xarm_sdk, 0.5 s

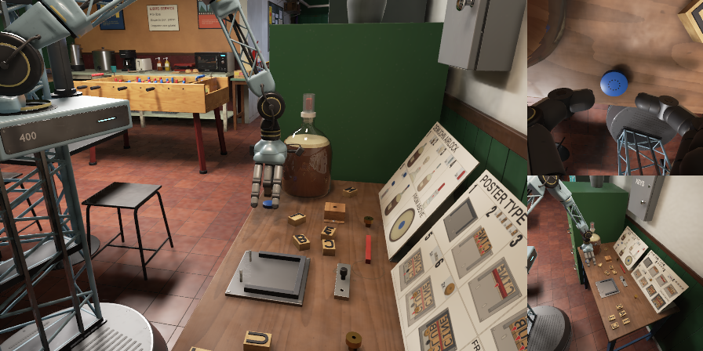R 497 464 52, 0 0 -100, 34 -94 0, 48, tips 0 -37 158, 30 124 157, 0 35 160, -30 125 157. Camera 983 -486 505, -44 82 -35, 88 47 0
arm.set_servo_cartesian([496.6, 463.5, 51.8, 179.7, 0.1, 19.8])
arm.set_gripper_position(270)
arm.move_thumb(0.0, -36.9, 158.1)
arm.move_index(30.3, 124.5, 156.9)
arm.move_middle(0.0, 34.8, 159.7)
arm.move_ring(-30.3, 124.9, 156.6)

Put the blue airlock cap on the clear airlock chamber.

arm.set_servo_cartesian([496.8, 463.3, 45.8, 179.8, -0.1, 19.6])
arm.move_thumb(0.0, -37.1, 158.2)
arm.move_index(30.3, 124.2, 157.2)
arm.move_middle(0.0, 34.9, 159.6)
arm.move_ring(-30.3, 125.0, 156.5)
